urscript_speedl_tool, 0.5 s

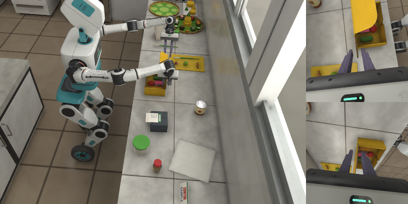R 155 1260 1369, 3 91 42, -100 0 8, 30. L 174 1257 1670, -2 90 -43, -100 0 5, 29. Base. Camera 1434, 4 73 68, 100 -5 0

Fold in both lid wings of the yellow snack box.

speedl(in_tool([-0.017, 0.053, 0.008, 0.51, 0.00, 1.08]), a=5) # right
rq_move(255) # right
speedl(in_tool([0.018, 0.051, 0.008, 0.50, 0.00, -1.08]), a=5) # left
rq_move(254) # left
set_base([0.000, 0.000, 0.000])
